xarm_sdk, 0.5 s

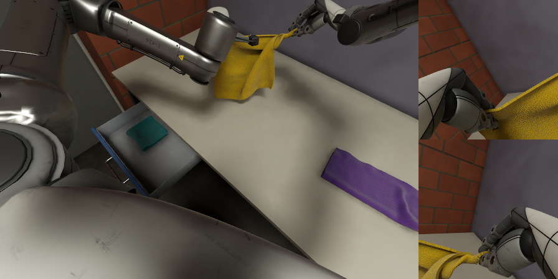R 788 -9 1128, 20 57 -79, 83 33 45, 0, tips 18 46 134, 25 61 136, 7 59 137, -11 52 131. L 680 207 1115, 52 12 -84, -76 -38 -52, 0, tips 17 -42 136, 25 -54 136, 6 -56 137, -11 -52 132. Base. Head 22 58. Camera 121 27 1431, 49 20 -85, 37 -93 0
right.set_servo_cartesian([788.4, -8.7, 1128.1, 150.7, -24.3, 125.0])
right.set_gripper_position(0)
right.move_thumb(17.8, 46.1, 133.6)
right.move_index(25.2, 60.7, 136.1)
right.move_middle(7.3, 58.6, 136.9)
right.move_ring(-11.3, 51.5, 130.9)
left.set_servo_cartesian([679.6, 206.7, 1114.9, -148.1, -6.3, -67.4])
left.set_gripper_position(0)
left.move_thumb(16.9, -41.8, 136.2)
left.move_index(24.9, -54.3, 135.7)
left.move_middle(6.0, -55.6, 136.9)
left.move_ring(-11.3, -51.6, 131.6)
base.move(0.0, 0.0, 0.0)
head.move(22.0, 58.0)

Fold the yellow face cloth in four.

right.set_servo_cartesian([788.6, -9.1, 1128.3, 150.7, -24.2, 124.9])
right.move_thumb(19.8, 64.4, 126.5)
right.move_index(22.2, 45.6, 130.0)
right.move_middle(6.0, 49.8, 132.7)
left.set_servo_cartesian([679.6, 206.9, 1115.1, -148.1, -6.3, -67.4])
left.move_thumb(20.9, -70.7, 125.0)
left.move_index(22.0, -40.9, 130.5)
left.move_middle(5.8, -46.5, 131.6)
left.move_ring(-11.3, -52.1, 131.6)
base.move(0.0, 0.1, 0.0)
